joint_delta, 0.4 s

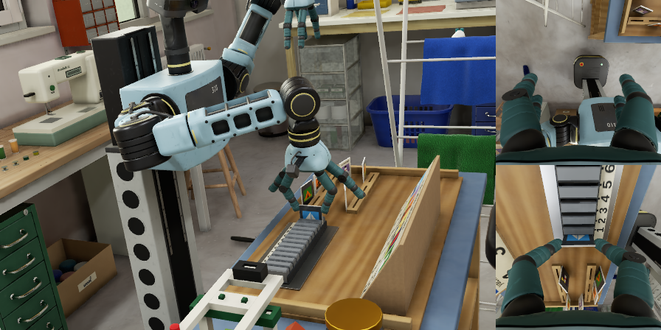R joints 106 59 -94 87 -76 96 29, 507 -311 68, -1 13 -99, -100 0 1, 42, tips 19 -29 131, 19 29 132, -19 92 115, -19 -92 115. L joints 160 37 -114 94 -35 109 -36, 341 162 310, 0 0 -100, 0 -100 0, 112, tips 19 66 131, 19 -66 131, -19 -66 131, -19 66 131. Torso joints 525. Base. Camera 891 -1329 560, -43 84 -35, 90 41 -12

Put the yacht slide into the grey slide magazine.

R498500500501499497500517t500488500i500509500m500499501r500501501 B500500500
